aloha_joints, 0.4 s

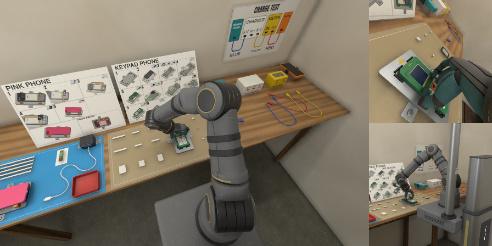R joints 17 44 40 108 112 -72 -30, 448 7 19, 1 0 -100, 2 -100 0, 19, tips 13 18 89, 14 61 90, 6 37 62. Torso joints 528. Base. Camera 9 134 692, 59 -21 -78, -33 -94 0
[0.300, 0.770, 0.692, 1.892, 1.957, -1.264, -0.515, 0.23, 0.013, 0.018, 0.089, 0.014, 0.061, 0.090, 0.006, 0.037, 0.062, 0.528, 0.000, 0.000, 0.000]

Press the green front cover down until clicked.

[0.319, 0.726, 0.714, 1.902, 1.992, -1.279, -0.550, 0.14, 0.014, 0.023, 0.089, 0.015, 0.056, 0.090, 0.006, 0.037, 0.059, 0.528, 0.000, 0.000, 0.000]
